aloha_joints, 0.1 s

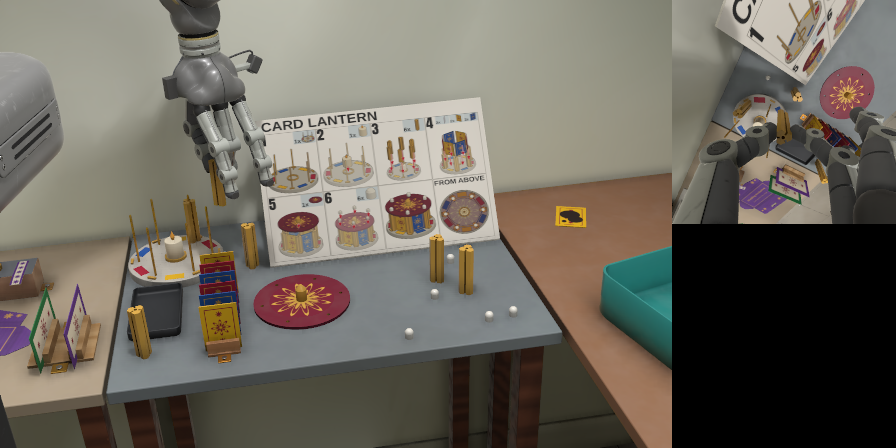R joints 2 62 -8 85 1 40 111, 664 -86 185, 0 0 -100, -74 -68 1, 14, tips 0 -20 175, 30 95 176, 0 17 178, -30 94 176. Torso joints 908. Camera -506 -407 688, 88 11 -46, 9 -99 -6
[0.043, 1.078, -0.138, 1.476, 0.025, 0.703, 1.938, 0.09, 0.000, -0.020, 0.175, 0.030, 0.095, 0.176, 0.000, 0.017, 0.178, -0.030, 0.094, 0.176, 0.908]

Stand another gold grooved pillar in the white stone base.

[-0.001, 1.093, -0.146, 1.437, 0.027, 0.732, 1.965, 0.00, 0.000, -0.008, 0.171, 0.030, 0.094, 0.176, 0.000, -0.001, 0.170, -0.030, 0.094, 0.176, 0.908]
